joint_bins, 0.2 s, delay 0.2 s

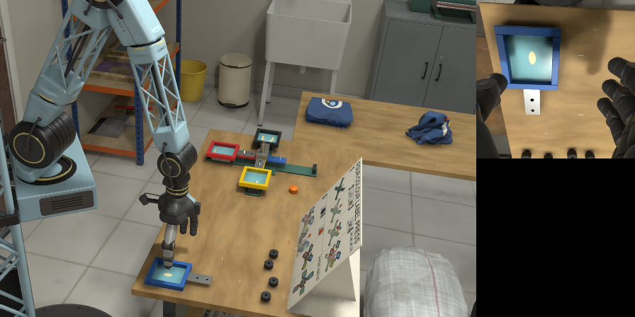R joints 38 21 -2 143 4 16 -99, 361 -245 84, 0 1 -100, 56 83 1, 124, tips 0 -75 176, 30 73 178, 0 73 178, -30 72 178. Torso joints 544. Base. Camera -28 -1409 1117, 37 77 -52, 92 -39 7

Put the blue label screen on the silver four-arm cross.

134 133 129 128 127 123 124 209 128 128 128 128 128 128 128 128 128 128 128 128 128 128 128 128
